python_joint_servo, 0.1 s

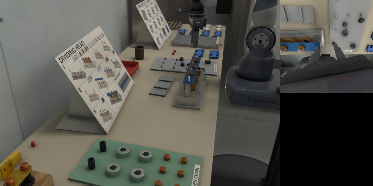R joints 8 6 114 1 60 -24, 341 -35 169, -1 1 -100, 27 -96 -1, 46. Torso joints 548. Base. Camera 229 1251 551, 25 -85 -46, -96 -28 -1
arm.servo_j([0.133, 0.112, 1.989, 0.012, 1.052, -0.410])
arm.gripper.move(0.046)
torso.move(0.548)
base.move(0.000, 0.000, 0.000)

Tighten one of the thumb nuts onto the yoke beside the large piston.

arm.servo_j([0.287, 0.164, 1.966, -0.004, 1.019, -0.513])
